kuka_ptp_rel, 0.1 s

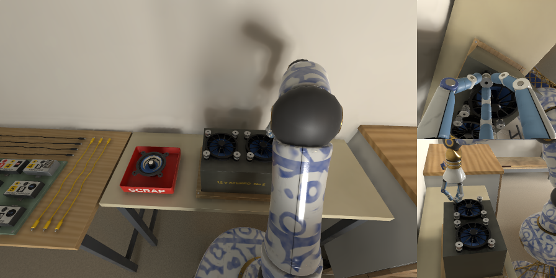R joints -14 26 -33 87 15 71 158, 536 -85 213, 0 0 -100, -100 0 0, 21, tips 0 -18 146, 15 9 147, -17 9 147. Torso joints 487. Base. Camera 20 155 712, 69 4 -73, 5 -100 0

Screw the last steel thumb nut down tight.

PTP_REL {A1 0.71, A2 -0.17, A3 0.81, A4 -0.20, A5 -0.42, A6 0.14, A7 -3.83}
GRIP(22.1)
SET_middle({middle_x -1.2, middle_y 0.3, middle_z 0.2})
